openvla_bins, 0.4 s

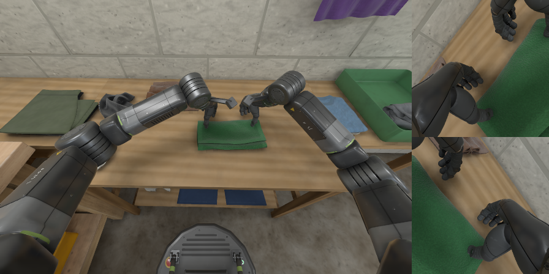R 173 -78 623, 3 64 77, -35 -71 61, 56, tips 15 11 124, 21 82 125, 4 82 125, -12 83 122, -28 85 109. L 15 -71 618, -2 64 77, -33 72 -61, 56, tips 15 -11 125, 21 -82 126, 4 -82 125, -12 -83 121, -28 -85 110. Base. Head 0 46. Camera 1272, 0 -59 -81

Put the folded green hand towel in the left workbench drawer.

128 132 133 128 128 128 150 128 128 128 128 128 128 128 128 128 128 128 128 128 128 128 128 132 134 128 128 128 148 128 128 128 128 128 128 128 128 128 128 128 128 128 128 128 128 128 128 128 128
